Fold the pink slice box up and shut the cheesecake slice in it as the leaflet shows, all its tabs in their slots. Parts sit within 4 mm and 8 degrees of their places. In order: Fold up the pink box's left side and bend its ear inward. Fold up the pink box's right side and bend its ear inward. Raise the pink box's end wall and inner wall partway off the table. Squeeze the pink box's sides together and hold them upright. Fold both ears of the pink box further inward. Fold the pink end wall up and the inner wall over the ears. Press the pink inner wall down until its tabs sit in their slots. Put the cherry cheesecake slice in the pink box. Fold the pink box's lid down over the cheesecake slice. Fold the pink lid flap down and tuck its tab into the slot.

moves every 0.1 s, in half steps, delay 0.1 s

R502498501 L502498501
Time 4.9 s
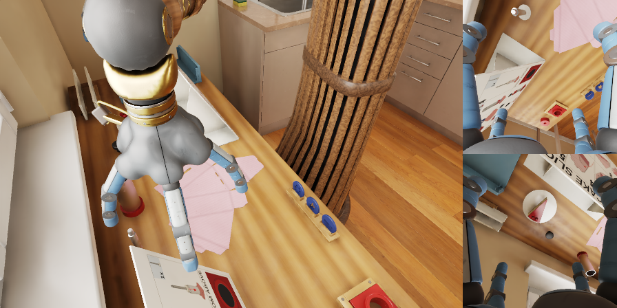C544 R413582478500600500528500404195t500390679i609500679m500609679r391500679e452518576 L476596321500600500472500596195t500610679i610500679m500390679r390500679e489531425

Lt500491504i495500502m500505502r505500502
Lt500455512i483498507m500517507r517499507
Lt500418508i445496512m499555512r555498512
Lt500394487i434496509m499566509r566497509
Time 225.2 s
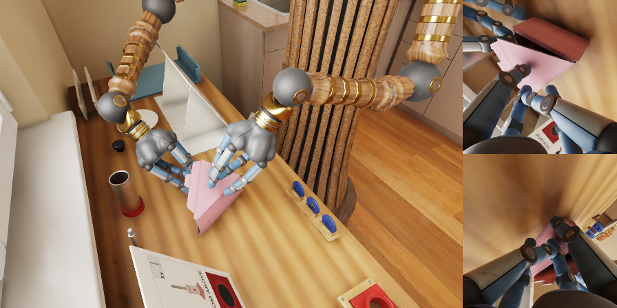C544 R465656385562572471565431469000t500526661i532505690m499534689r473504689e440571502 L492638370444581482560554559000t500473661i529494688m499465690r468497689e626603423

Rm500501500 Li505502502
R501498502m500501500 Li506502502
R496498504500502500500t500501499m500502500 L504500503497500499500i506502502
R488498508500504500500m500502500e497496504 L506500504496502497500i506501501
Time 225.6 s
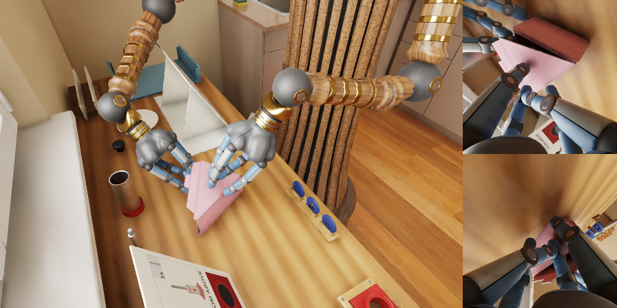C544 R465656385562572471565431469000t500527661i532505690m499535690r473504689e440571503 L492638370444581482560554559000t500473661i532495690m499465690r468497689e626603423

R478498509501508502500m500502501r494500501e493492508 L504502504496502497500i503501500
R468494507501510506500t500503498m500496500e489488510 L502502504496500497500i496501499
R462488505503512510500 L502504504496498496500i502501500
R465482506506514513500t500501499m500498500 L502506504496496496500i506501501
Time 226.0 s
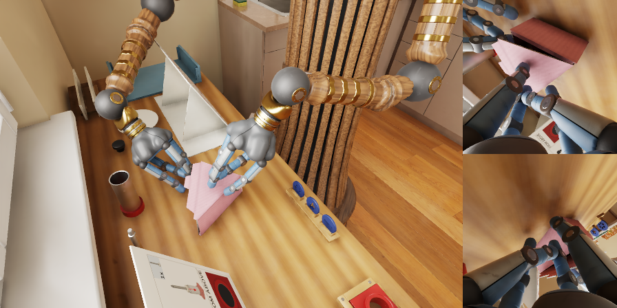C544 R458655386558574467565433464000t500528660i532505690m499537690r473503689e438568506 L492639371446582480561554558000t500473661i529495689m499465690r468497689e625603423

R475466504507512514500m500497499 L501510502499496498500i508502501
R487452496507510514500m500496499 L503512501503498501500i508502501
R512446476509510513500t500502499 L504514500504502504500i509501500
R534446461510508511500m500498500e476462461 L504516498505506506500
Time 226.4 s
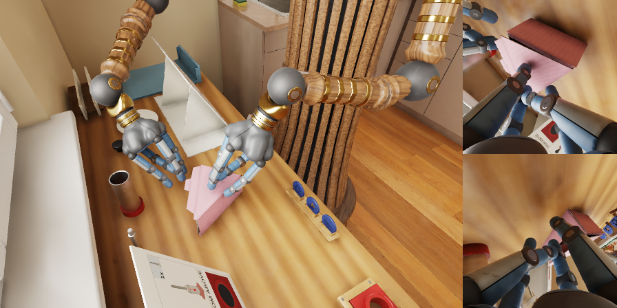C544 R453648386547582467568442455000t500528660i532505690m499536690r473503689e433562508 L492641371447582479560554559000t500473661i530495690m499465690r468496689e625603424

R543450456t500500499e481466454 L502510499504504504500i507501499
R537458461t500501499 L502506499i504504500
R521476478500500500500m500495499 Li511505502
R506490495t500500499 Li502505501
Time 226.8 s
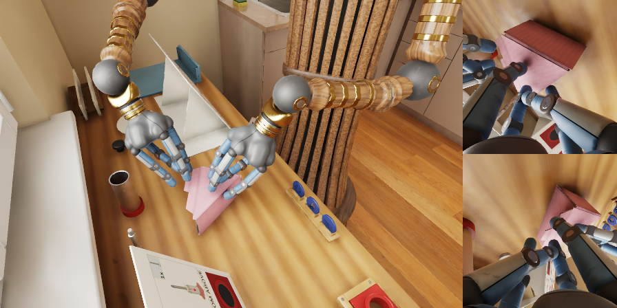C544 R461638377544584469569446451000t500528660i532505690m499537691r473504689e430556501 L492642371444581483560554559000t500473661i536492689m499465690r468496689e626603425

Rt500501498 Li500506501
Rt500500499 Li497506500
Rr497500501 Li497507500
Rt500497503i496499496m500494495r506499495 Li497507500
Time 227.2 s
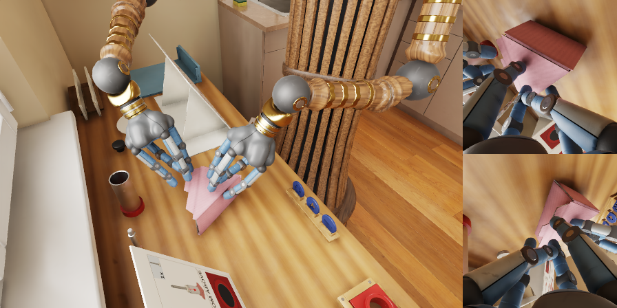C544 R460638377544584469569446451000t500527660i532505690m499536690r473504689e430556501 L492642371444581483560554559000t500473661i537492689m499465690r467496689e626603425

Rt500488509i494497483m501491482r504498483 Li496508500r501500500
Rt500483512i495496460m501492459r501497460
Rt500478514i507496451m501504450r486498455 Li495508500
Rt500483511i513498464m500504458r484499468 Li493509499
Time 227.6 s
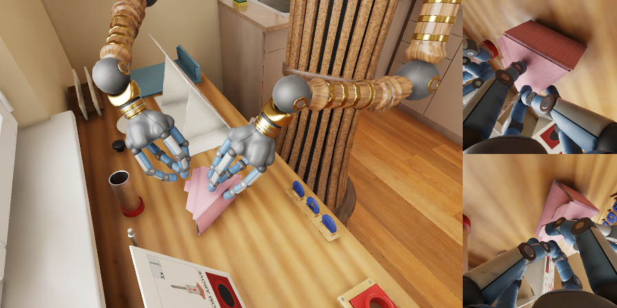C544 R460638377544584469569446451000t500519666i520501659m500533667r483501658e430556501 L492642371444581483560554559000t500473661i537493690m499465690r467497690e626603425

Rt500487508m500506482 Li496509500
Ri506500495m500505496r493499497 L503504501499502498500i494509499
Rt500497502m500502497r496499496 Li493509499r502500500
Rr498500496 Li493510499
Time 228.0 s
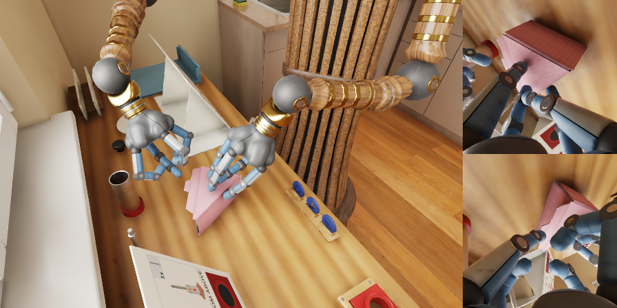C544 R460638377544584469569446451015t500500679i533500633m500534634r467500636e430557501 L492642371443581483560554559000t500473661i536493690m499465690r467497690e626603425

R504498500500498500500m500500498 Li493510498
R508500494500488500500t500501500 L504506503i495510499r501499500
R511502486499478498500 Li495510499r500499500
R515504481499474498500 L503508501i492510498r499499500
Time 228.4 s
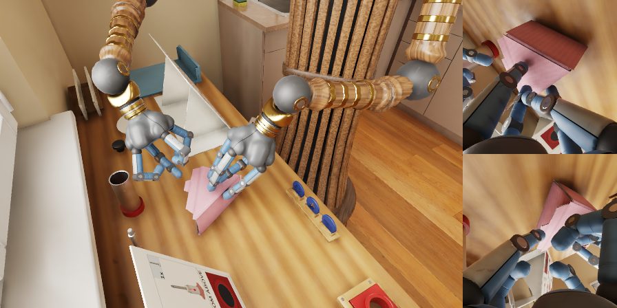C544 R461638376546584471571446455015t500500679i534500632m500535632r466500632e431556497 L492642371443581483560555559000t500473661i534494690m499465690r467497690e626603425

R515506481499472498500 Li493510498
R513506482499472498500 Li493511498
R512506485499476498500 Li492511498r502500499
R511512490499486498500 Li491511498
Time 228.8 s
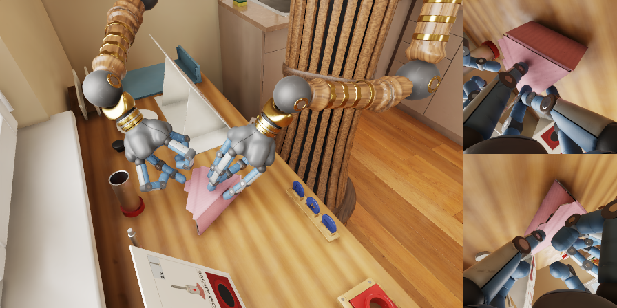C544 R464640372552583481578444471015t500500679i534500632m500535632r466500632e433556486 L492642371443580483560555559000t500473661i534494690m499465690r466496690e626603425

R510520497 Lr504500499
R509522500e505506488 Li490511497
R510522502499500503500t500499500 Lr505500499
R512522501 Li490512497
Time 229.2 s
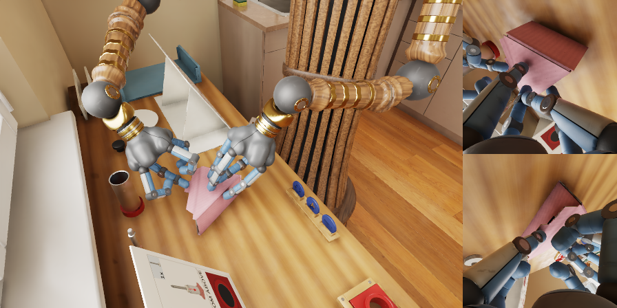C544 R465645371553583483579444475012t500503677i534500632m500535632r466500632e434557484 L492642371443580484560555559000t500473661i534494690m499465690r466496690e626604425

R513522500t500496502
R513522500 Lr506500498
R512522501t500494503 Li489512497
R510520502 Lr507499498
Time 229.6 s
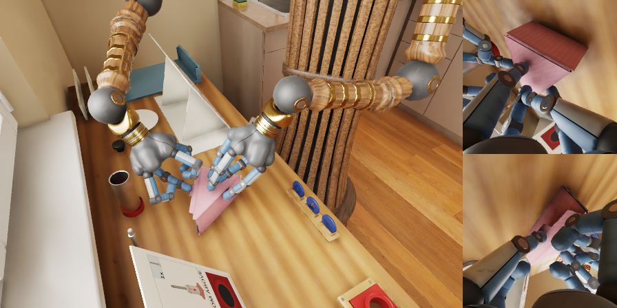C544 R467649371553583483579444475013t500501678i534500632m500535632r466500632e436559483 L492642371443580483560555559000t500473661i534494690m499465690r466497690e626604425

R509516500 Li488512497
R506512499t500497502 Lr508499498
R506508499 Li487512497
R507502501
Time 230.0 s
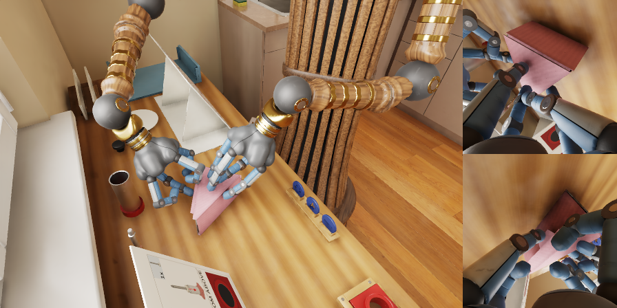C544 R468652371553583483579444475017t500498680i534500632m500535632r466500632e437561482 L492642371443580484560555559000t500473661i534494690m499465690r467497690e626604425

R512496501t500501500 Li487513496r508499498
R512492501t500502499 Lr508499498
R512488501t500502499i501500500 Li486513496
R512484501 Lr509499498
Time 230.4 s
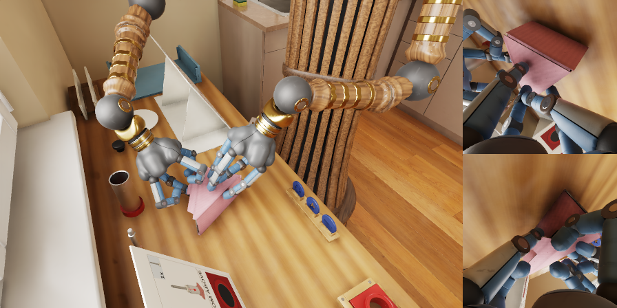C544 R469651371553583483579444475019t500496681i534500632m500535632r466500632e437561483 L492642371443580484560555559000t500473661i534494690m499465690r467497690e626604425

R512482501t500504498 Li485513496
R509484500t500505497e496490493
R507484501t500507496 Lr510499498
R506484499t500508496
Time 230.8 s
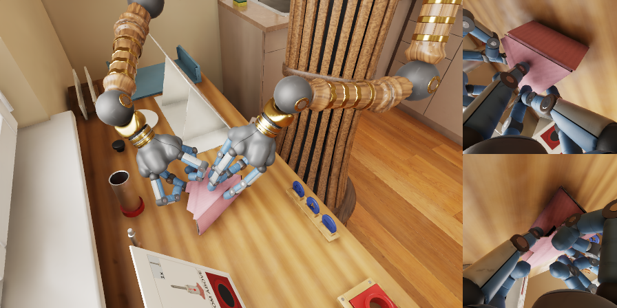C544 R470649371553583483579444475019t500496681i535500632m500535632r466500632e436559483 L492642371443580484560555559000t500473661i533495690m499465690r466497690e626603425

R506486499t500508496 Lr511498497
R509490500 Li485511495
R509492500t500505497
R504494500 Lr510498497
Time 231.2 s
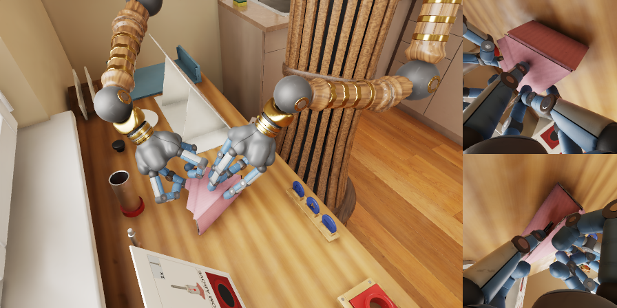C544 R470646371553583483579444475013t500502678i535500632m500535632r466500632e435559484 L492642371443580483559555559000t500473661i533495690m499465690r467497690e626603425

Li484511495
R496504500t500502499 Lr511498497
R487514502
R483516502500504500500t500501500 Li483511495r512497497
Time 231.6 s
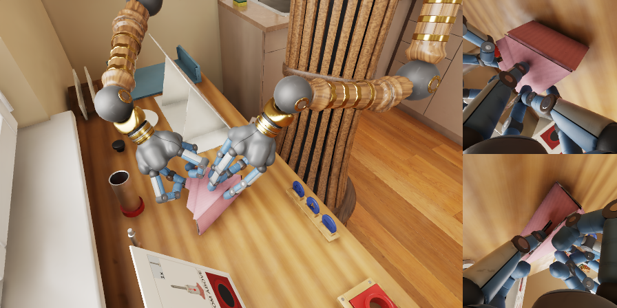C544 R469648371553583483579444475012t500503677i535500632m500535632r466500632e436559483 L492642371443580483559555559000t500473661i533495690m499465690r466497690e626603425

R481512503500508500500t500499501
R479502504500512500500t500497501
R481492503500512500500t500497501
R487482502500510500500 Li482511494r511497497
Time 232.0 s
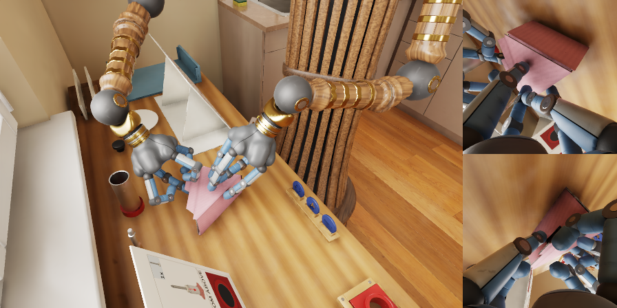C544 R465649371552583479577444470013t500502678i535500632m500535632r466500632e436560486 L492642371443580483559555559000t500473661i533495690m499465690r467497690e626603425

R494474501e488486504
R502468499501496502500
R506466499501490502500 Li484510495
R515470499500488500500 Li485510495
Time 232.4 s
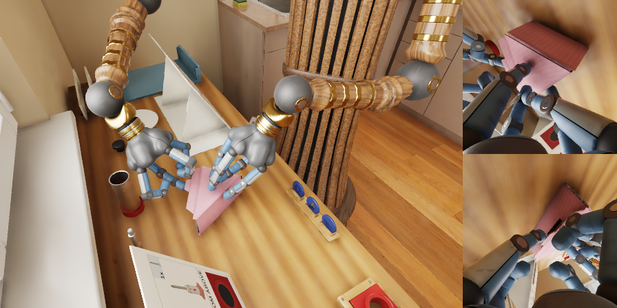C544 R464644371551583479577444469016t500499679i535500632m500535632r466500632e433557486 L492642371443580484559555559000t500473661i528495688m499465690r467496690e626603425

R517476498499486498500 Li486510496
R513486500t500502499 Li487510496r512498496
R507494501t500503499 Li489510497
Li490510497r513498496
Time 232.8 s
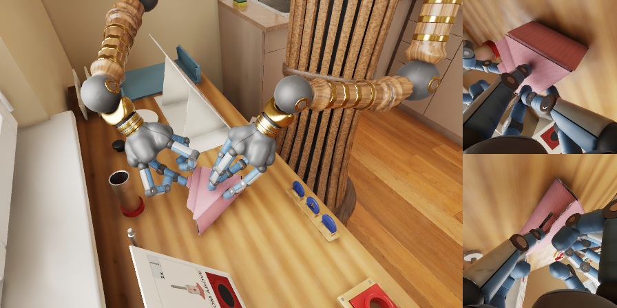C544 R466640371553583483579444475017t500498680i535500632m500535632r466500632e433555485 L492642371443580484560555559000t500473661i528495689m499465690r466496690e626603425

Rt500504498 Li491510497
Lr513498496
hold
Rt500504498 Li492509497r514498496
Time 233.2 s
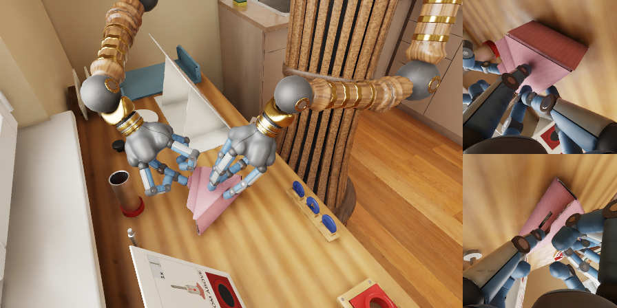C544 R466640371553583483579444475016t500499679i535500632m500535632r466500632e433556485 L492642371443580484560555559000t500473661i528495689m499465690r467496690e626603425

Li493509498
Rt500504498 Li493509498
Rt500503498 Li494509498
Li494509498
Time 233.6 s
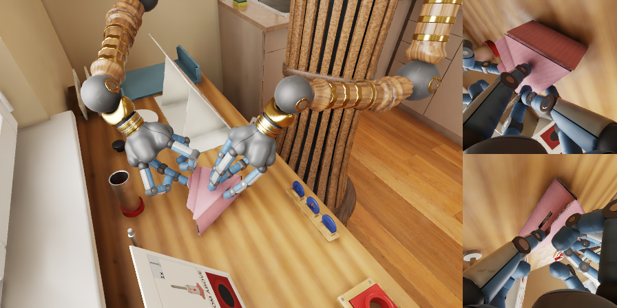C544 R466640371553583483579444475015t500500679i535500632m500535632r466500632e433556485 L492642371443580484560555559000t500473661i529495689m499465690r468496690e626603425

Rt500503498 Li495509498
R500498500 Li495509499
R492496502500506500500 L499508503i494509499
R486496503500508500500t500503498
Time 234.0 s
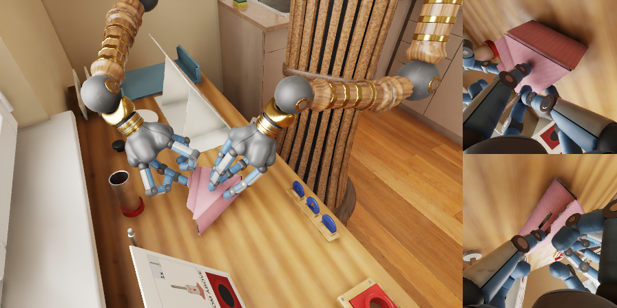C544 R465640371553583483579444474015t500500679i535500632m500535632r466500632e433556485 L492642371443580484560554559000t500473661i530495689m499465690r469496689e626603425

R486496503500506500500 Li495508499
R490496503 L500508504i496508499
R496498502t500501500 Li496509499
R504502500t500499501 Li497509499r510499497
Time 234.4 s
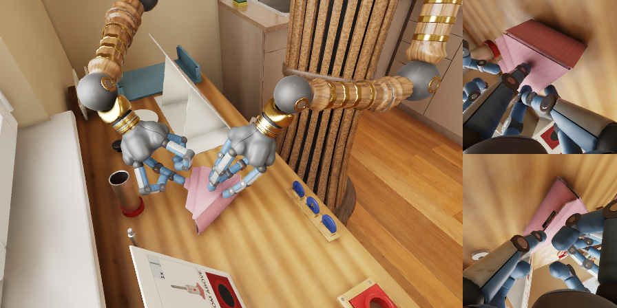C544 R462639371553583481577444471012t500503677i535500632m500535632r466500632e432556487 L492642371443580483560554559000t500473661i530495689m499465690r470496689e626603425

R511508499t500498501 Lr509499497
R513512500t500498501e504500489
R513516500501498502500 Lr508499498
R510518502501496502500 Lr507499498
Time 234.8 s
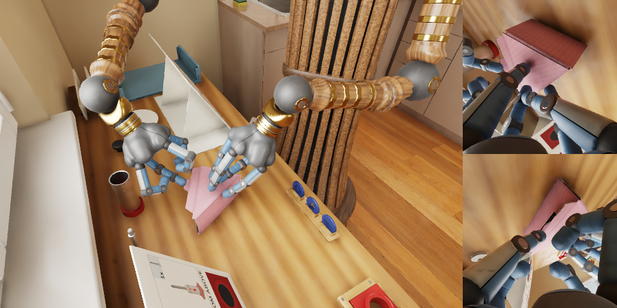C544 R464641371553583481578444471014t500501678i535500632m500535632r466500632e433556485 L492642371443580483560554559000t500473661i531495689m499465690r471496689e626603425

R507522501 Li497508499r507499498
R503524501t500498501 Lr506499498
R503522501
R503518501t500496502 Lr505500498
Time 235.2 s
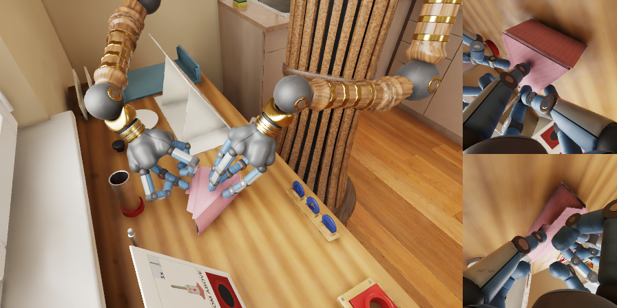C544 R465646371553583482578444472012t500503677i535500632m500535632r466500632e435558484 L492642371443580483560555559000t500473661i531495689m499465690r471496689e626603425

R504516500t500495503 Li498509499r505500499
R507510501498500501500 Lr504500499
R504504500 Li498509499
Li498508500
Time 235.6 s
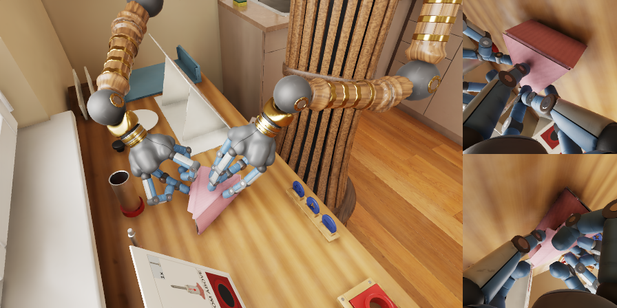C544 R465649371553583481578444473015t500500679i535500632m500535632r466500632e436559484 L492642371443581483560555559000t500473661i531495689m499465690r470496689e626603425

Lr503500499
hold
R505500502 Li497508500
R509502500500498500500 Lr502500500
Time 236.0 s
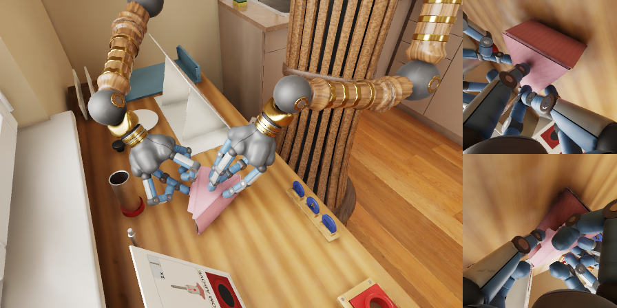C544 R465649371553583481578444473015t500500679i535500632m500535632r466500632e436560484 L492642371443581483560555559000t500473661i531495689m499465690r470496689e626603425

R511502499500496500500 Li498508500
R513502500
R513502500t500498500 Li500509500r502500499
R512502501 Lr501500500
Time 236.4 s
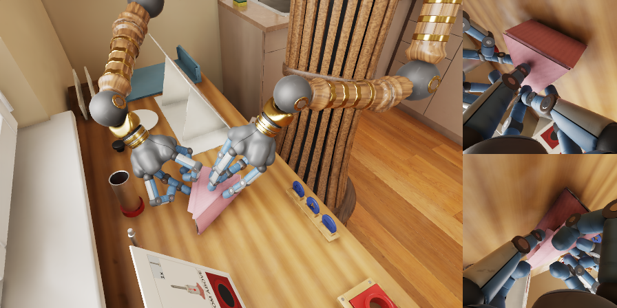C544 R467650371553583482579444474016t500499679i535500632m500535632r466500632e436560483 L492642371443581483560555559000t500473661i530495689m499465690r470496689e626603425

R512500501t500499500 Li501508500
hold
Lr500501500
hold
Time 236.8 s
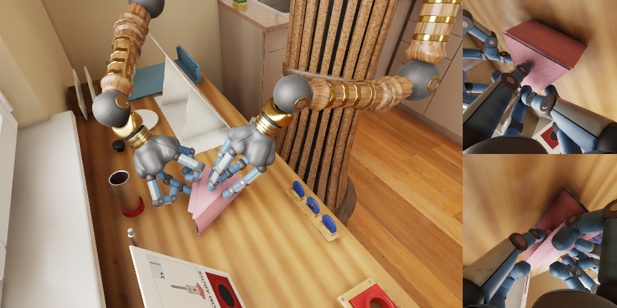C544 R468650371553583482579444474018t500497679i535500632m500535632r466500632e437560483 L492642371443581483560555559000t500473661i530495689m499465690r469496690e626603425

Li502508500
Lr499500500
R509500500t500501500
R512498501 Li501508500r499500499
R513498500t500502500 Li500508500r500500499
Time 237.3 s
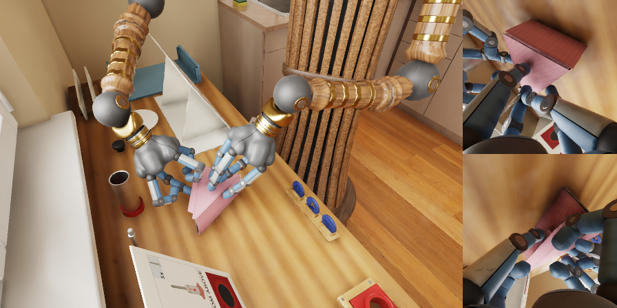C544 R468650371553583482579444474018t500497680i535500632m500535632r466500632e437560483 L492642371443581483560555559000t500473661i531495689m499465690r468497690e626603425

R513496500t500504498 Li502508501r501500499
R512492501t500504498
R509490500t500501499e496492493 Lr500500501
R505488502t500503498
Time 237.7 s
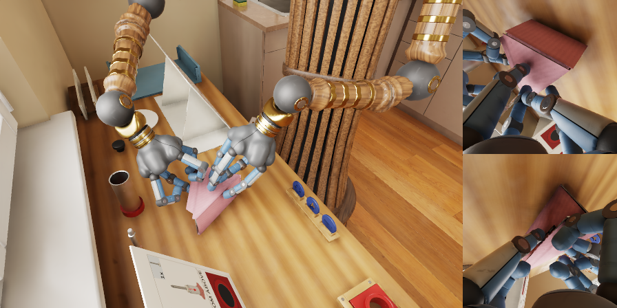C544 R470649371553583482579444474016t500499680i535500632m500535632r466500632e436560483 L492642371443580483560555559000t500473661i531495689m499465690r468497689e626603425

R504488503
R503488501t500504498
R503488501t500504498 Li503508501
R503490501
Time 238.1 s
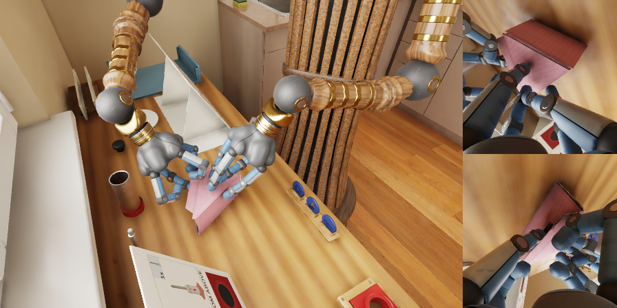C544 R470647371553583482579444474016t500499679i535500632m500535632r466500632e435559484 L492642371443580483560555559000t500473661i531495689m499465690r468497690e626603425

R503492501
R503492501
R500498500 Li504508501
R494508501t500505497
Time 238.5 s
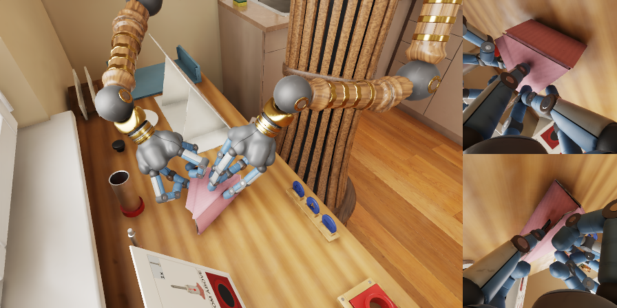C544 R470646371553583482579444474016t500499679i535500632m500535632r466500632e435559484 L492642371443581483560555559000t500473661i531495689m499465690r468497690e626603425

R487514502
R481516503
R481510503500502500500 Li504508501
R483504502500508500500t500499501
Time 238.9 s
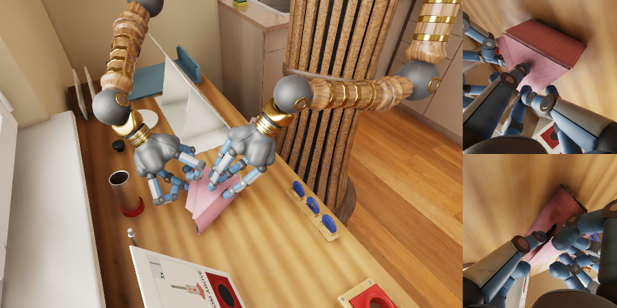C544 R467649371553583482579444474012t500503677i535500632m500535632r466500632e436560484 L492642371443581483560555559000t500473661i531495689m499465690r468497690e626603425

R489498501500510500500t500497502 Li505508501
R496496502
hold
hold
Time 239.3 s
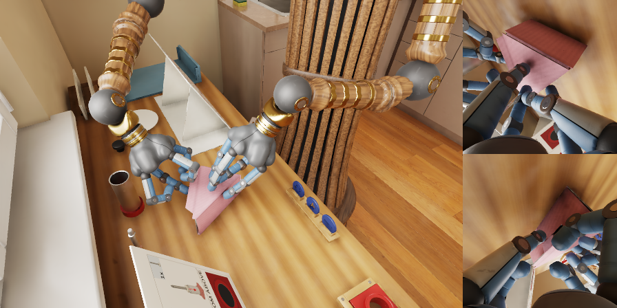C544 R465649371553583480577444470014t500501679i535500632m500535632r466500632e436560485 L492642371443581483560555559000t500473661i531495689m499465690r468497690e626603425

Li505508501
hold
Li505508501
R501498502500502500500
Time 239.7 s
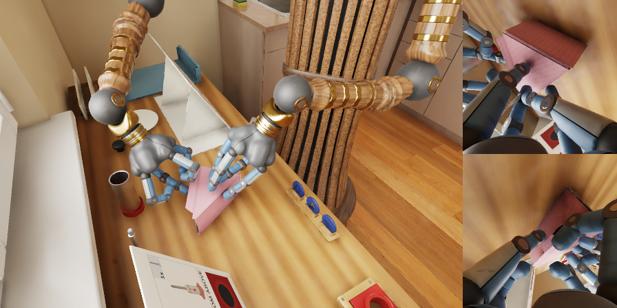C544 R465649371552583480577444470014t500501679i535500632m500535632r466500632e436560485 L492642371443581483560555559000t500473661i531495689m499465690r468497690e626603425

R496492502501504502500
R495486503501508502500
R495480503500508500500e490490507
R498476501
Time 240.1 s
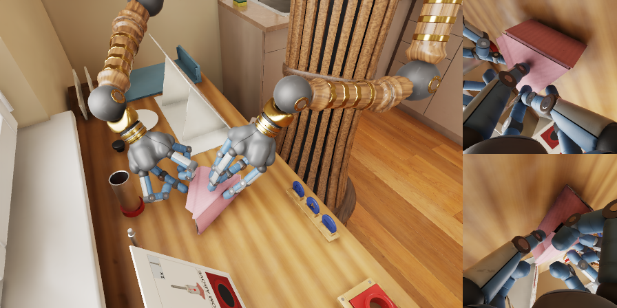C544 R463646371551583477576444466014t500501679i535500632m500535632r466500632e434559487 L492642371443581483560555559000t500473661i532495689m499465690r468497690e626603425

R502472499500498500500
R511470499500494500500
R517474498500490500500 Li504508502
R520482499500488500500
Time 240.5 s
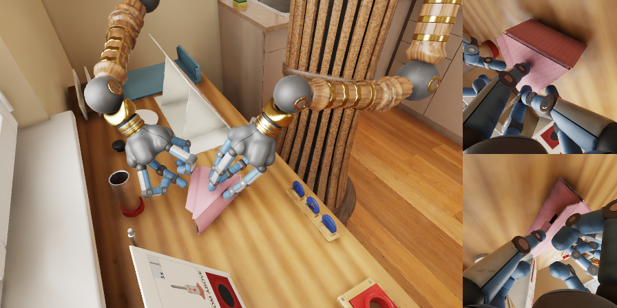C544 R465641371552583480577444469014t500501679i535500632m500535632r466500632e433557487 L492642371443581483560555559000t500473661i532495689m499465690r468497690e626603425

R520494499500490500500 Li505508502
R518502500500492500500 Li507508501
R513508500 Li506508501
R507512501 Li504508501
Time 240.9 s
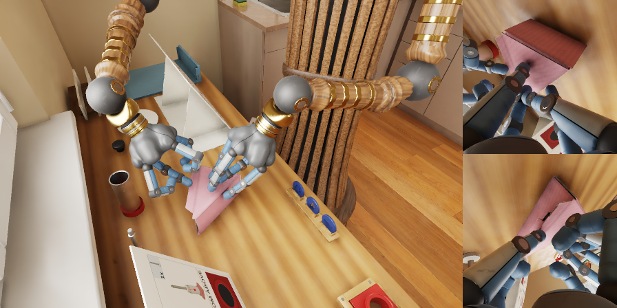C544 R468642371553583483579444474014t500501679i535500632m500535632r466500632e434557485 L492642371443581483560554559000t500473661i531495690m499465690r468497690e626603425

R501512502t500499500 Li507508501
R501514502t500498501
R503514501t500496502e504502491 Li507508501
R505514502e504500491
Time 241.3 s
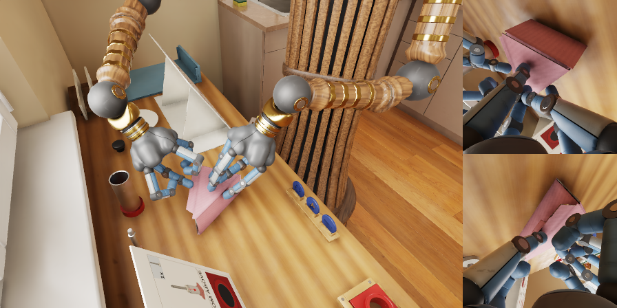C544 R468644371553583483579444474010t500505676i535500632m500535632r466500632e434558484 L492642371443581483560555559000t500473661i531495690m499465690r468497690e626603425

R507514501t500493504 Li508508501
R509514500t500491505
R509514500t500490506 Li509508501
R512514501t500489506 Li509508501
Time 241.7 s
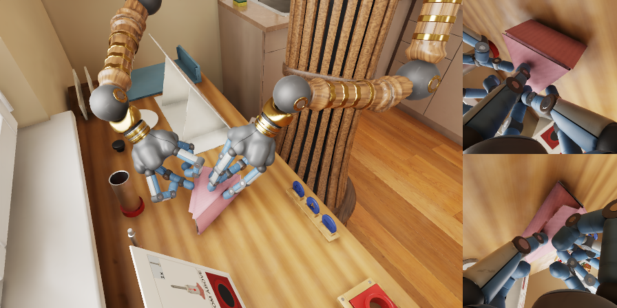C544 R468646371553583482579444474011t500504676i535500632m500535632r466500632e435558484 L492642371443581483560555559000t500473661i531495690m499465690r468497690e626603425

R514512502t500489506 Li510508501
R516508501t500494503 Li510508500
R514506502t500494503
R514508502 Li511508500
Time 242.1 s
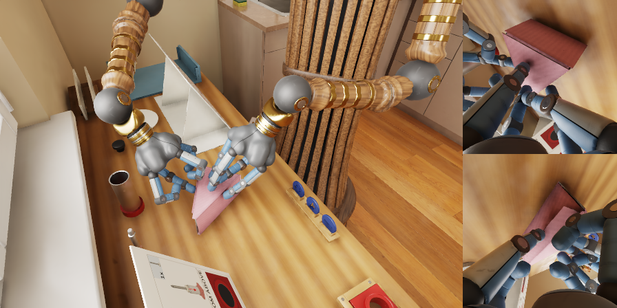C544 R470648371553583482579444474017t500498680i535500632m500535632r466500632e436559484 L492642371443581483560554559000t500473661i534495689m499465690r468497690e626603425

R513506500t500496502 L501506502i508508499
R513504500
R513502500t500499501
R514500502t500501500 Li505507501
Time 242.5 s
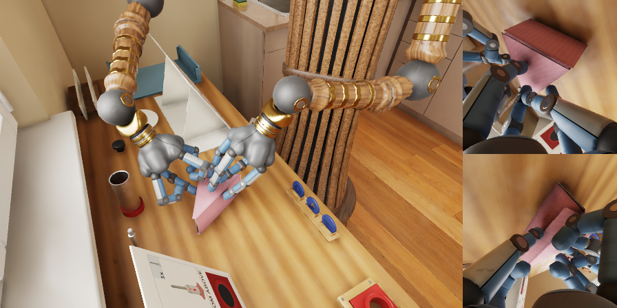C544 R471649371553583482579444474021t500494682i535500632m500535632r466500632e436560483 L492642371443581483560554559000t500473661i537495687m499465690r468497690e626603425

R514498502t500501500 Li504507502
R513498500t500501499 Li503506502
R512500501t500502499 Li502506502
R512500501t500504498
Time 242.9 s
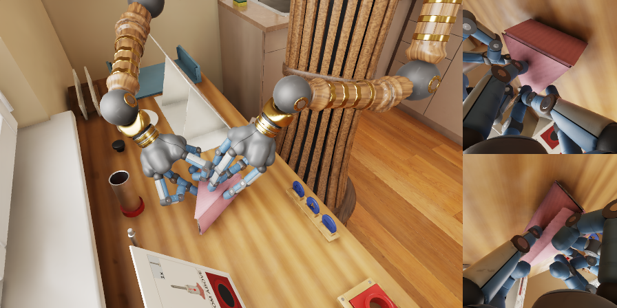C544 R473649371553583482579444474023t500492683i535500632m500535632r466500632e437560483 L492642371443581483560554559000t500473661i536496688m499465690r468497690e626603425

R510498502t500506497 Li502505502
Rt500507496 Li502505502r499500500
Rt500508495 Li501505502r498500500
Rt500510494 Li501505501r499499500
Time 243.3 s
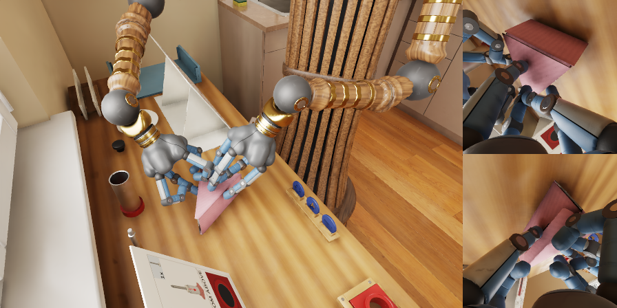C544 R473649371553583483579444474021t500494681i535500632m500535632r466500632e437560483 L492642371443581484560554559000t500473661i536496690m499465690r466497690e626603425

Rt500509495 Li501505501r501500500
R507494501t500512494 Li499505500
R510492502t500512494 L501508502i498504500
R512490501t500510495 Li498504500r500500499
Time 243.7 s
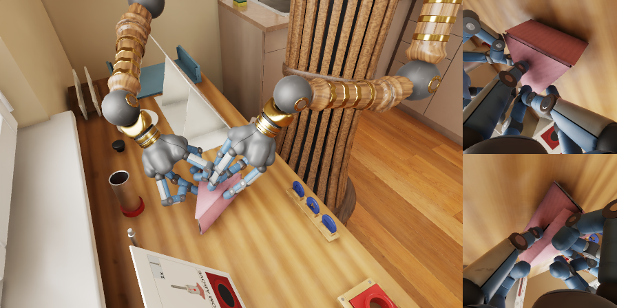C544 R473649371553583483579445474020t500495681i535500632m500535632r466500632e437560483 L492642371443581484560554559000t500473661i535496690m499465690r467497690e626603425

R512488501t500513493 L501508502i497504500r499500500
R512490501t500514492 Lr501499499
Rt500513492 Lr503498499
Li494505498r505498499
